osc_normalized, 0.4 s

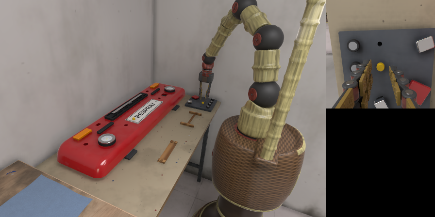R 389 -408 866, 0 0 -100, 100 1 0, 30. Base. Camera 69 958 1471, 37 -81 -46, -90 -43 3

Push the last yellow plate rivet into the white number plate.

[-0.002, -0.006, -0.011, 0.000, 0.000, 0.000, 0.54, 0.000, 0.000, 0.000]
